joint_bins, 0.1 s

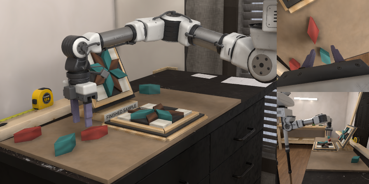R joints 11 105 -96 90 -75 85 -3, 699 309 93, 0 -1 -100, -99 17 0, 52. Torso joints 690. Base. Camera -95 1076 460, 58 -77 -25, -80 -59 -4

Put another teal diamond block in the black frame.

118 127 125 117 127 129 132 121 128 128 128 128
